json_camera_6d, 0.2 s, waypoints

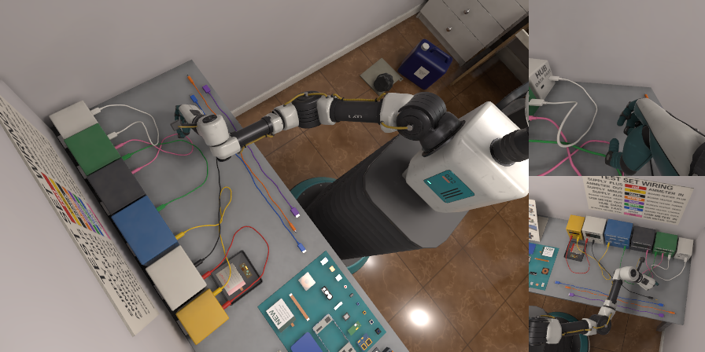R -292 -166 1113, -57 34 75, -23 -94 25, 14, tips 18 27 107, 18 67 108, 6 43 74, -10 41 66, -21 39 60. Base. Camera 1118, 18 -29 -94
{"arm": {"position": [-0.292, -0.166, 1.113], "rotation": [-0.788, 0.029, -0.615, -0.228, -0.941, 0.249], "gripper": 0.014, "thumb": [0.018, 0.027, 0.107], "index": [0.018, 0.067, 0.108], "middle": [0.006, 0.043, 0.074], "ring": [-0.010, 0.041, 0.066], "little": [-0.021, 0.039, 0.060]}, "base": [0.000, 0.000, 0.000]}

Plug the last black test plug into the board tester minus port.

{"arm": {"position": [-0.277, -0.176, 1.120], "rotation": [-0.809, -0.097, -0.580, -0.087, -0.956, 0.281], "gripper": 0.013, "thumb": [0.018, 0.027, 0.107], "index": [0.018, 0.067, 0.108], "middle": [0.006, 0.044, 0.074], "ring": [-0.010, 0.041, 0.066], "little": [-0.021, 0.039, 0.060]}, "base": [0.000, 0.000, 0.000]}
